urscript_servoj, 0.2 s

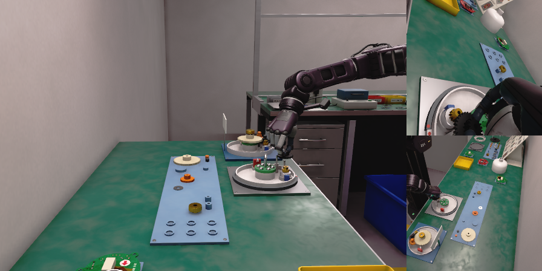R joints 32 86 -46 119 102 -48 -38, 376 -266 67, 0 0 -100, 49 87 0, 6, tips 15 25 90, 15 50 92, 5 37 53, -9 36 47, -18 35 43. Torso joints 595. Base. Camera 445 591 332, 16 -96 -24, -99 -16 -1
servoj([0.5529, 1.5001, -0.8073, 2.0759, 1.7856, -0.8346, -0.6706])
rq_move(237)
set_thumb([0.015, 0.025, 0.090])
set_index([0.015, 0.050, 0.092])
set_middle([0.005, 0.037, 0.053])
set_ring([-0.009, 0.036, 0.047])
set_little([-0.018, 0.035, 0.043])
set_torso([0.595])
set_base([0.000, 0.000, 0.0000])

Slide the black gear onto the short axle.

servoj([0.5550, 1.4946, -0.8062, 2.0731, 1.7819, -0.8387, -0.6677])
rq_move(255)
set_thumb([0.015, 0.029, 0.088])
set_index([0.016, 0.044, 0.089])
set_ring([-0.009, 0.035, 0.047])
